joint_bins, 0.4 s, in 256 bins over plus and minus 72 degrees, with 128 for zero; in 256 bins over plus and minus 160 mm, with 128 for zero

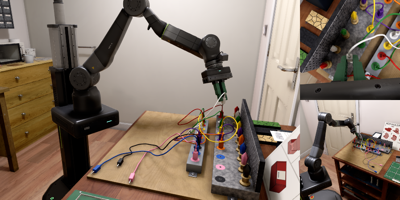R joints -35 46 68 -26 51 75, 679 269 140, 43 -12 -89, -41 -91 -8, 11. Torso joints 391. Camera 1119 -547 407, -69 66 -30, 69 73 0

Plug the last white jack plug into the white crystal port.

125 134 149 78 109 167 0 128
